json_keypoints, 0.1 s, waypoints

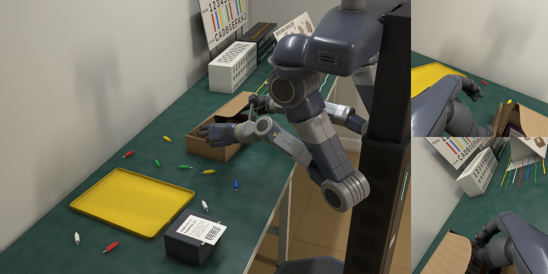R 476 -164 108, 83 41 -37, 38 -91 -14, 0, tips 15 41 124, 22 53 126, 6 54 125, -10 43 56, -22 42 50. L 420 117 144, 71 -43 -55, -61 -77 -19, 52, tips 15 -13 124, 24 -80 125, 7 -80 125, -10 -41 65, -21 -40 59. Base. Camera -379 1111 858, 56 -67 -50, -79 -62 -5
{"right": {"points": [375.9, -212.8, 152.5, 472.1, -154.8, 109.1, 479.7, -173.0, 106.2], "thumb": [15.0, 40.6, 124.2], "index": [22.0, 53.2, 125.6], "middle": [6.5, 54.4, 124.7], "ring": [-9.8, 42.8, 56.1], "little": [-21.6, 42.1, 50.5]}, "left": {"points": [335.1, 169.4, 210.4, 398.3, 89.6, 137.3, 442.5, 145.0, 150.6], "thumb": [15.2, -12.9, 124.2], "index": [23.6, -80.2, 125.3], "middle": [6.7, -79.9, 125.0], "ring": [-9.8, -41.0, 64.9], "little": [-21.2, -39.8, 58.8]}, "base": [0.0, 0.0, 0.000]}

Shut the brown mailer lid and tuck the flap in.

{"right": {"points": [375.7, -211.0, 150.9, 472.1, -153.6, 107.3, 479.6, -171.9, 104.4], "thumb": [16.5, 69.6, 110.1], "index": [19.5, 34.5, 116.8], "middle": [5.2, 41.4, 117.9], "ring": [-9.9, 43.1, 56.1], "little": [-21.3, 42.1, 50.4]}, "left": {"points": [356.2, 168.9, 265.7, 397.6, 103.1, 167.6, 454.3, 137.5, 194.6], "thumb": [15.0, -12.7, 124.2], "index": [22.7, -80.0, 124.9], "middle": [6.7, -80.0, 125.0], "ring": [-9.9, -40.5, 65.5], "little": [-21.3, -38.8, 59.7]}, "base": [0.1, -0.2, -0.001]}
